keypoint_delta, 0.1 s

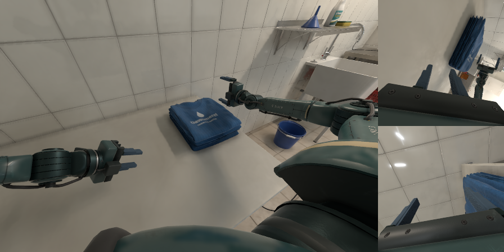R 180 320 692, -48 12 87, 6 99 -11, 110. L -185 384 284, 52 64 57, 43 -77 47, 41. Base. Head -28 40. Camera 1298, 0 64 77, 100 0 0

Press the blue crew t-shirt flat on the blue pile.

R496515502501500499501500500 L500500500500500500500500500 B500500500
